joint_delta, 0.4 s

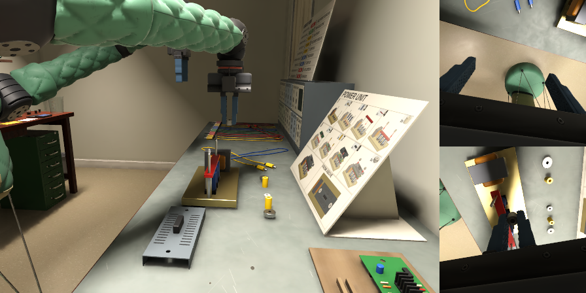R joints 109 18 -98 82 -73 90 -23, 837 64 989, 0 0 -100, 100 -5 0, 15. L joints 132 56 -111 110 116 -96 51, 671 310 1091, 0 1 -100, 0 -100 -1, 110. Torso joints 474. Camera 841 -711 1107, -4 97 -24, 100 4 1

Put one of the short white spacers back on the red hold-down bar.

R508502500543511491539485 L500500500500500500500500
